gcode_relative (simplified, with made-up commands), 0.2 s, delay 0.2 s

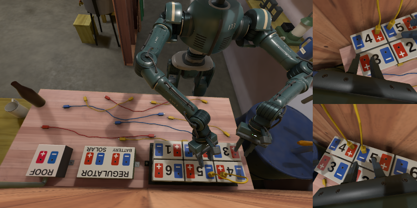R 675 -58 216, 54 31 -78, 53 -85 3, 39. L 632 106 221, 52 -14 -84, -51 -84 -17, 30. Base. Camera 764 -301 836, -49 4 -87, -2 100 6

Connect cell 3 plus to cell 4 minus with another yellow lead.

T1 G91 G1 X-23.0 Y-13.0 Z-3.0 A-1.8 B0.8 C2.9 S39.5
T2 G91 G1 X-13.2 Y8.2 Z-5.5 A6.1 B1.9 C-5.1 S29.8
